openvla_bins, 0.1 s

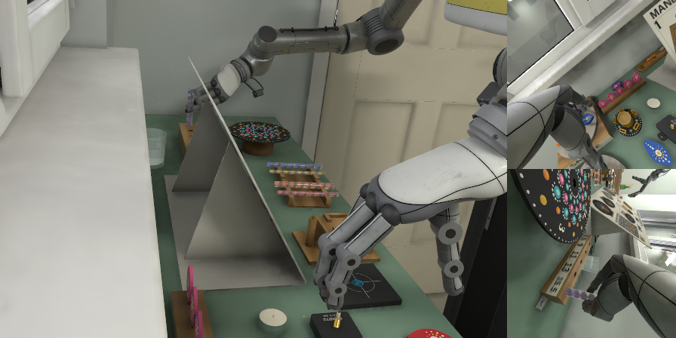R -160 -160 1320, -89 42 15, 2 37 -93, 4, tips 16 36 134, 17 64 136, 7 49 68, -11 46 61. L 127 102 477, -9 92 38, 98 2 18, 104, tips 9 10 133, 25 -112 135, 6 -113 135, -11 -113 131. Base. Camera 463, 9 -92 -38

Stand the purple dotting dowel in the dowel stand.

128 128 128 128 128 128 12 128 128 128 128 128 128 128 128 128 128 128 128 128 128 128 128 128 128 255 128 128 128 128 128 128 128 128 128 128 128 128 128 128 128
